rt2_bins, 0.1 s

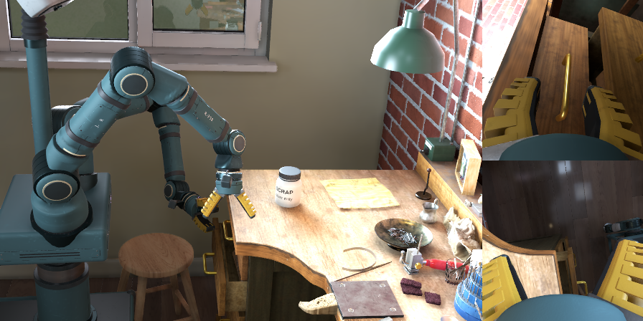R 502 -242 234, -2 -34 -94, -100 6 0, 84. L 493 67 57, 51 -86 -8, -14 1 -99, 47. Camera 273 -1744 1075, 15 90 -41, 99 -15 5

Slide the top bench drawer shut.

0 128 128 128 128 128 128 0 127 129 128 128 128 128 121
